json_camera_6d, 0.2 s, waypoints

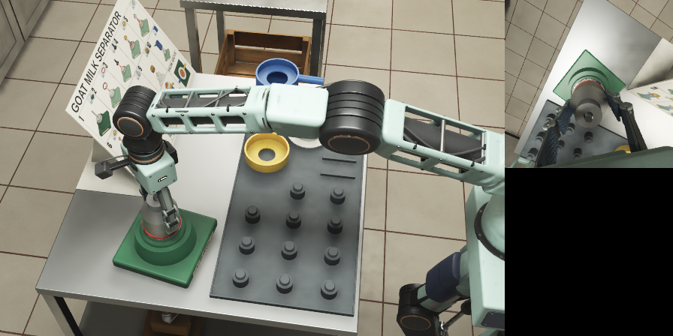R -183 85 1269, 2 63 78, -58 -62 52, 71. Base. Camera 2028, -2 -63 -78
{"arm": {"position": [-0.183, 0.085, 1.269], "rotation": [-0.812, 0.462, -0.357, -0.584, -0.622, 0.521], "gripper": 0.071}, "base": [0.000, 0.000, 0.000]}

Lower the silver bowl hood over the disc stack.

{"arm": {"position": [-0.184, 0.085, 1.269], "rotation": [-0.805, 0.469, -0.363, -0.593, -0.617, 0.518], "gripper": 0.082}, "base": [0.000, 0.000, 0.000]}
